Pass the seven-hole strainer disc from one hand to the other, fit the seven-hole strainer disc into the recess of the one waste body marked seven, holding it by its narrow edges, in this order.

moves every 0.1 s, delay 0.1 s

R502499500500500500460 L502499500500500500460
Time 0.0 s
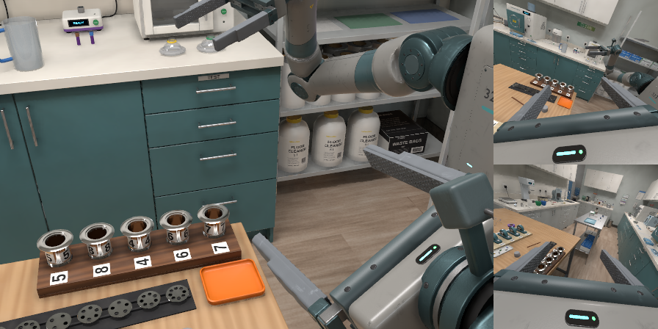C531 R476568485422527444440493580128e546622564 L518567348462524589578457545128e590621288

R501500497501499499460 L495506505498498500460
R501502492502499498460 L486517514495494499460
R501504487503498496500 L474530524491490499464
R501506483504497495500 L466540531489486498500
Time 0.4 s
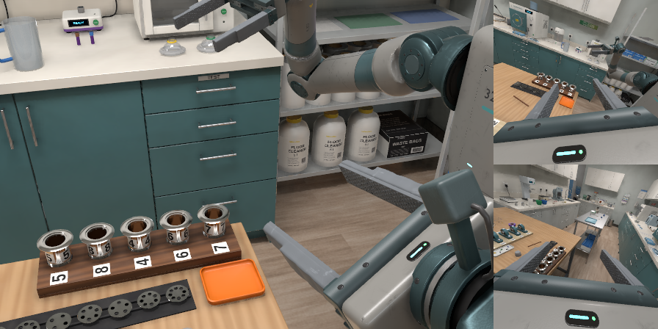C531 R476569484423529443439493579128e545621564 L515569351459526588577458548070e590621288

R501507481504496495500 L461545535487484499500
R501508479505495494460 L460548537486483499500e487511516
R502508477505495494464 L459548538486483499500e482510520
R502508476505495493500 L459548538486483499500e478509523
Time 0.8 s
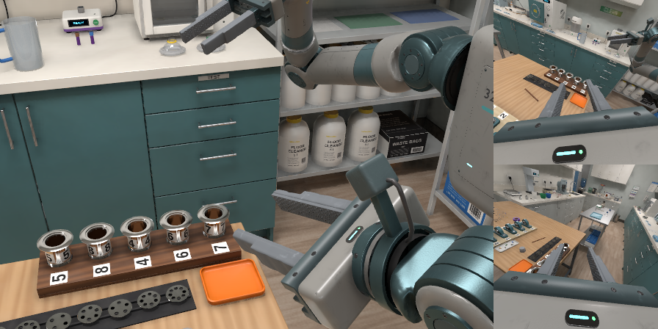C531 R476571478427536442436493576052e543615566 L503584362447539575567464565052e588624291

R502509477505496493500 L459548538486483498500e475508526
R501508477505496493500 L459548537485483498500e472507529
R501507479505496494500 L459547537485483498500
R502507480504496494500 L460547537485483499500
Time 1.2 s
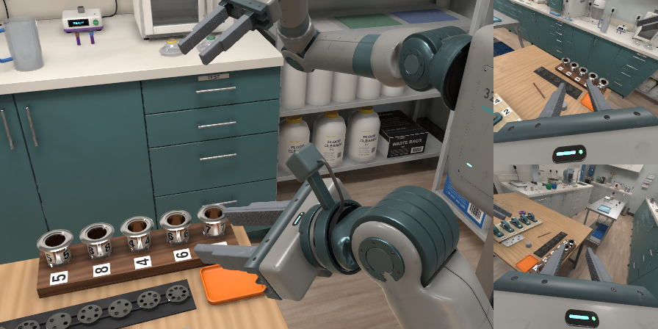C531 R476574471433544441432494573052e541604569 L489599373436550558553474581052e581627299

R502506482504496495500 L460547537486483499500
R502506483504496495500 L460547537486483499500
R502505484504496496500 L460548536486483499500
R502505485503497496500 L461548535486483499500
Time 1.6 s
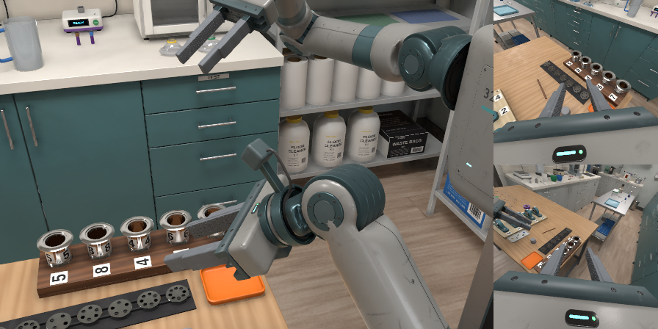C531 R476577465438551441429495570052e540593570 L476614385429559538537486592052e571629311

R502504487503497496500 L466549530487485499500
R501503488 L471550524490488499500
R502502490502498497500 L478548516
R502502490502498497500 L485545509497496500500
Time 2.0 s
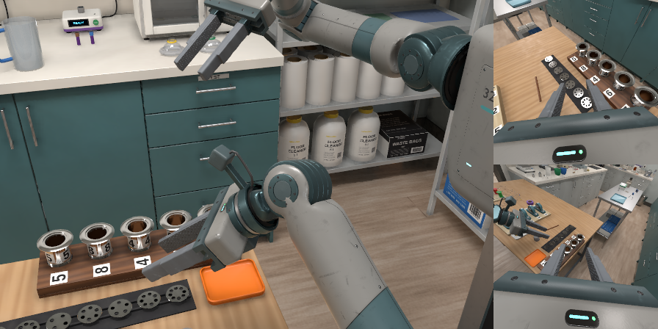C531 R476578461442555441427496568052e539584571 L465630394425564519523498597052e563631326

R502502492 L490537504
R502501493501499498500 L494530502499499500500
R502501495501499499500 L496519501
hold
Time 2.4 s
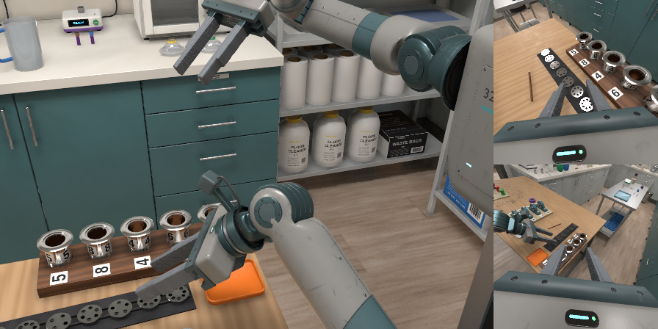C531 R476579459444558441426497567052e538578571 L462641396425564516521500598052e564637330

L500504500
hold
hold
hold
hold
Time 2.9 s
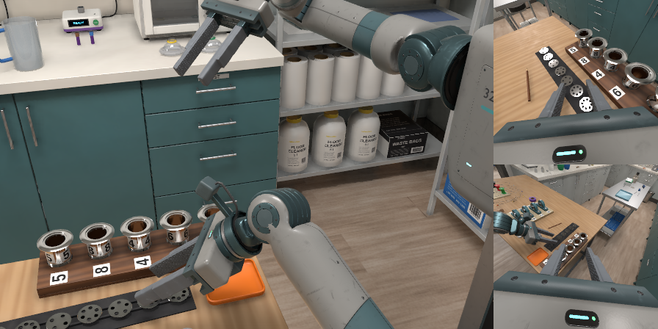C531 R476580459445558441425497566052e538577571 L461644396425564516521500598052e565638331

hold
R502498499 L502498499
R503497499
L502497499
L502498499
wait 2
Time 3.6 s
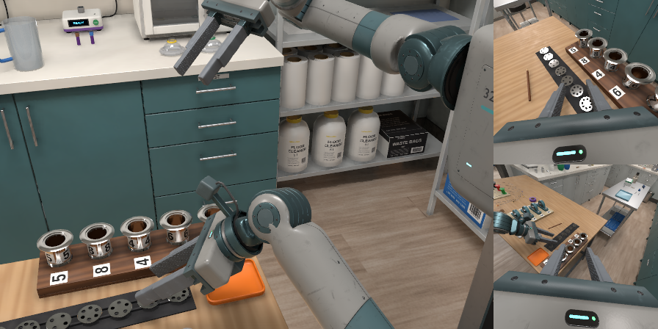C531 R476579458445558441425497566052e538576571 L461643396425564516521500598052e565638330

L499507500500500500493
L496515500
L494519500
L495518500
L497512500
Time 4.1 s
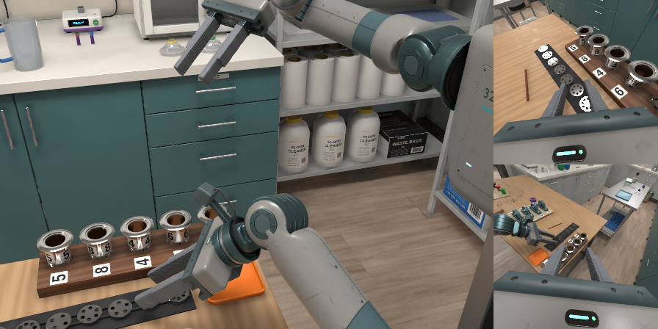C531 R476579458445558441425497566052e538576571 L460647396425564516521500598045e565639331

hold
hold
hold
hold
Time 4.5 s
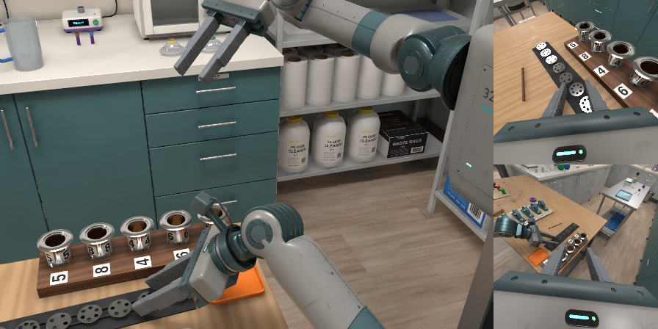C531 R476579458445558441425497566052e538576571 L459650396425564516521500598045e566640331

L501499500500500500497
L501499500500500500496
L501499500500500501497
hold
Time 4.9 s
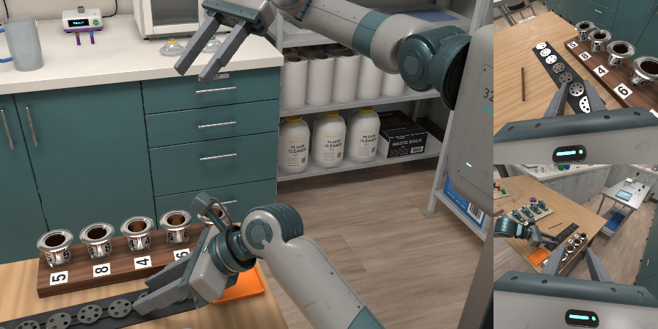C531 R476579458445558441425497566052e538576571 L459650396425564516521500598041e566640332

L502499499500500500497
hold
hold
hold
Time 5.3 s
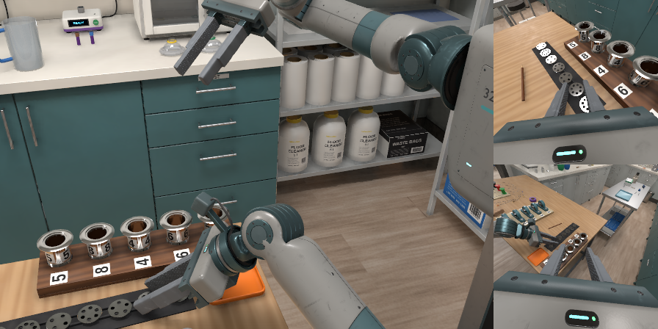C531 R476579458445558441425497566052e538576571 L459650396425564516521500598038e566640332

R501506488502498497500 L501483500
R500514477504496494500 L503467501500501501500
R499522464507494491500 L510452505496504501500
R499527456509493489500e482413471 L519447509491507501500
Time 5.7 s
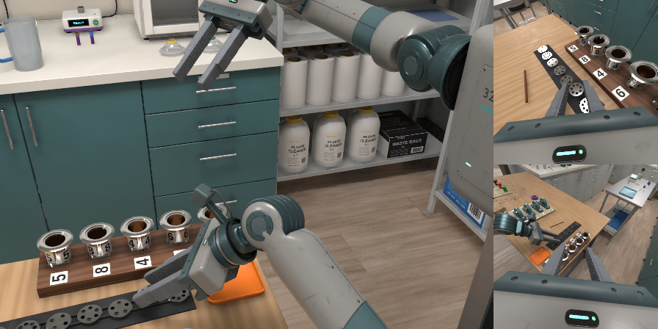C531 R476582455448562441424498565052e538571570 L459645396425564516521500598038e565639331

R499530451510492488500e474411458 L527448513486510502500
R499532448510492488500 L533453516483513502500
R499533447509491487500 L536459518482514502500
R499533447509491487500 L536463518482514502500
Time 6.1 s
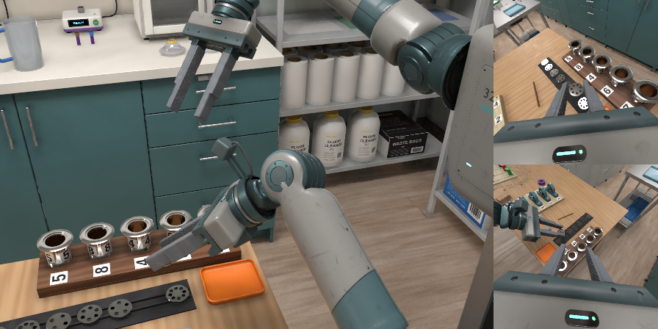C531 R475591440462574445419501558052e531543560 L467629400425565515531515594038e559629329

R499532448509491487500 L534467517483513501500
R501531449508492488500 L531470515484512501500e484463496
R506530453507493491500 L527475513486510501500e485458493
R511527457505495493500 L522479510489508501500e488462494
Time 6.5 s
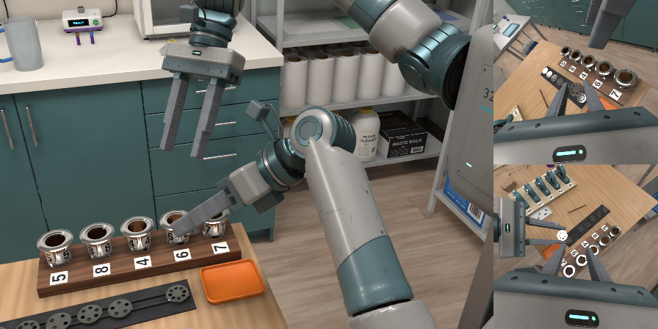C531 R474602424477584450414508551052e519527539 L477619406426566513543532585038e554619329

R515523464 L515486507493506500500
R517519470501498498500
R516515477
R514512482
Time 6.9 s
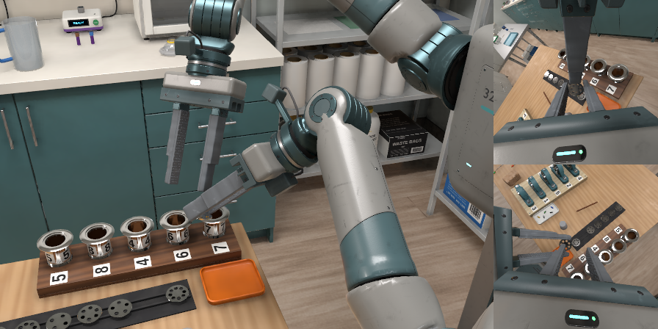C531 R478609413483586452413510549052e512522524 L481615408426566512548538579038e551609327

R510507489 L502498500
hold
hold
hold
